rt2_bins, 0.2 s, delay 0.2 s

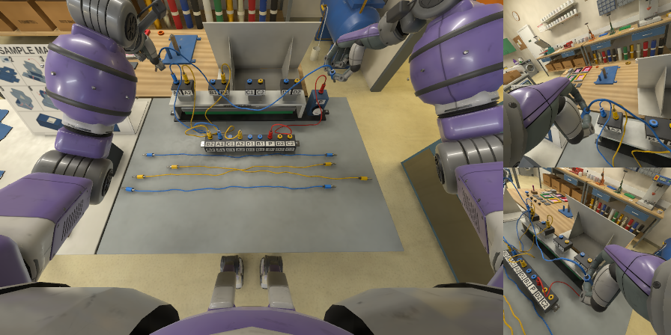R 557 -224 252, -18 22 -96, 93 37 -9, 2, tips 18 34 106, 19 58 107, 7 45 63, -11 44 56. L 605 266 263, 27 -12 -95, -77 -62 -15, 2, tips 17 -35 107, 18 -59 108, 7 -45 63, -10 -44 56. Base. Head 0 63. Camera 119 0 560, 45 0 -89, 0 -100 0

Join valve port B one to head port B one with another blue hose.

0 124 167 110 153 134 133 255 127 122 131 127 132 130 128 128 128 128 128 128 139 112 124 106 114 139 255 128 130 129 128 126 130 128 128 128 128 128 128 128 128 128 128 128
